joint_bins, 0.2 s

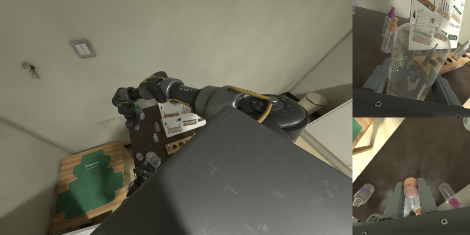R joints 72 7 -105 48 -65 -2 -81, 599 -148 151, 0 0 -100, 56 -83 0, 22. L joints 13 12 -76 69 8 14 -150, 367 -108 85, 43 -88 -21, -87 -47 18, 62. Torso joints 928. Base. Head -44 54. Camera 103 -51 864, 42 -41 -81, -70 -72 0

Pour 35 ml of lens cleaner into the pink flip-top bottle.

128 128 128 128 128 128 128 30 127 123 122 117 139 132 108 129 128 128 128 128 128 128
